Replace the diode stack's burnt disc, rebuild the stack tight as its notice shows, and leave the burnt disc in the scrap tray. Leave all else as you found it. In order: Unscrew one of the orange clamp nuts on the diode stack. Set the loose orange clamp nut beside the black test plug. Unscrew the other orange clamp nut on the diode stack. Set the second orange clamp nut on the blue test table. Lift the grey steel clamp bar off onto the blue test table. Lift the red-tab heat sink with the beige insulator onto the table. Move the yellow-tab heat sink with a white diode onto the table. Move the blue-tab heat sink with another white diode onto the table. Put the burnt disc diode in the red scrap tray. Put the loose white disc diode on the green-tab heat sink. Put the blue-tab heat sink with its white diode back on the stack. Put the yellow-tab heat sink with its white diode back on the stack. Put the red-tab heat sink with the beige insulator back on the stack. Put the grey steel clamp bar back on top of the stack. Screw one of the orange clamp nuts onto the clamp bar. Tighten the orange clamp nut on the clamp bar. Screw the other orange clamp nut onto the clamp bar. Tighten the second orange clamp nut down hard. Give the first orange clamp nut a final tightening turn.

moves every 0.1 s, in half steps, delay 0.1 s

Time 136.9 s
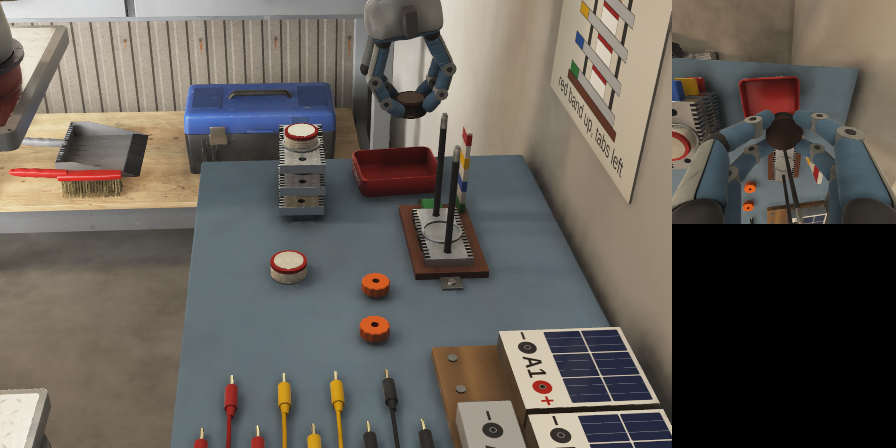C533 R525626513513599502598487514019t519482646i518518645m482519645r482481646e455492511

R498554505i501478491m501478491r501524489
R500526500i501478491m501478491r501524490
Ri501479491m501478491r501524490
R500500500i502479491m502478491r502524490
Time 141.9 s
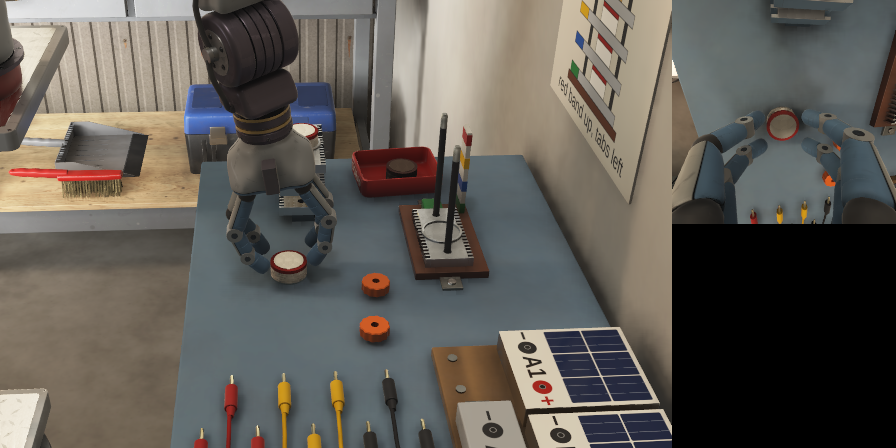C533 R488647460513599501599487507040t518472647i518528647m482528646r482472646e449496475

R500520500
hold
R500500500
hold
Rt500502500i500498500m500499501r500501501
Rt500505500i500494500m500496501r500504501
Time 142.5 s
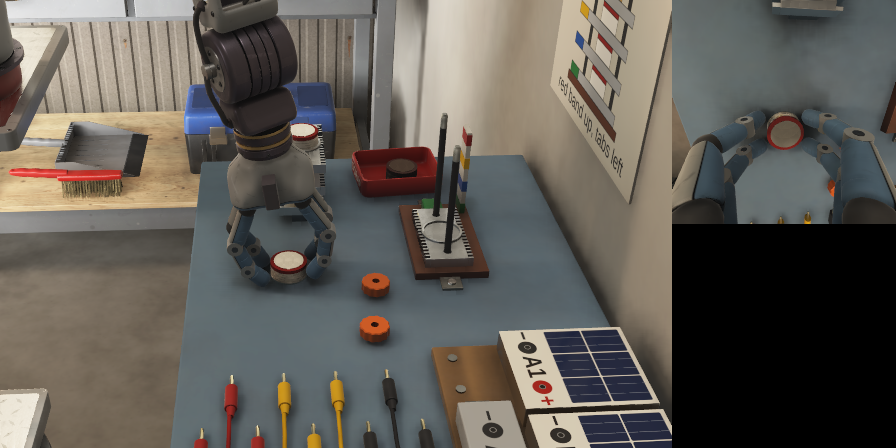C533 R488651460513599501599487507040t518472647i518528647m482528646r482472646e452499474

Rt500505500
Rt500505500i500494500m500494500r500505500
Rt500505500i500494500m500494500r500506500
Rt500505500i500494500m500494500r500506500
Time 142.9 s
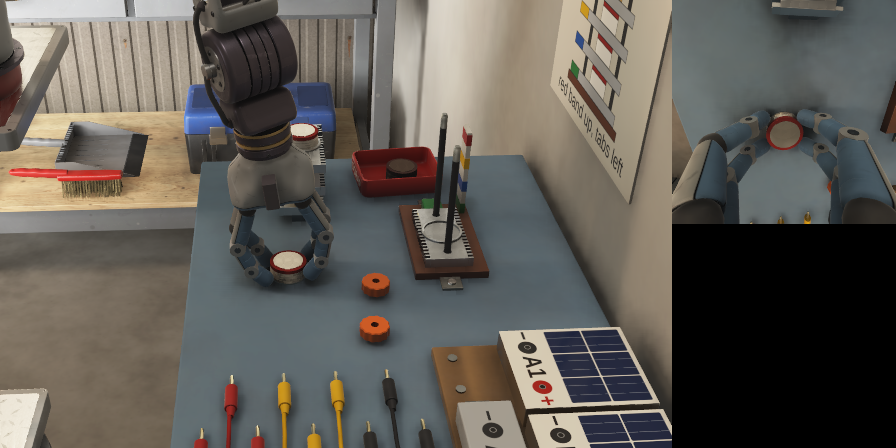C533 R488651460513599501599487507028t518478647i518522647m482524647r482476647e452499474

Rt500505500i500497500m500494500r500506500
Rt500502499i500497499m500497499r500503499
Rt500507497i500487495m500488496r500511496
Rt500514494i500478490m500479491r500520491
